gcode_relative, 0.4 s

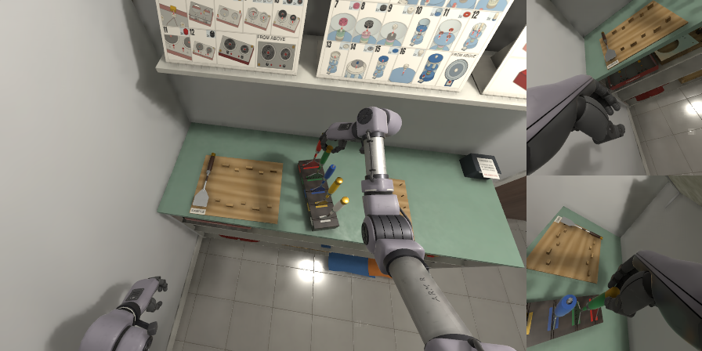R 632 -312 326, 0 -1 -100, 58 81 0, 17, tips 15 31 124, 22 62 125, 5 64 125, -11 40 64, -27 38 58. L 195 337 214, -21 0 -98, -98 4 21, 26, tips 15 -26 124, 22 -68 126, 5 -68 126, -11 -40 66, -27 -38 59. Base. Camera 222 -7 993, 44 -5 -90, -11 -99 0

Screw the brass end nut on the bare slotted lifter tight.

T1 G91 G1 X0.8 Y0.4 Z0.0 A0.0 B0.2 C-47.9 S1.1
T1 M100 (thumb) -0.1 3.8 -1.2
T1 M100 (index) -0.1 -2.5 -1.0
T1 M100 (middle) 0.0 -3.5 -1.4
T1 M100 (ring) -0.1 0.0 -2.8
T1 M100 (little) -0.1 0.0 -1.6
T2 G91 G1 X0.0 Y0.0 Z0.0 A0.0 B0.0 C0.0 S26.7
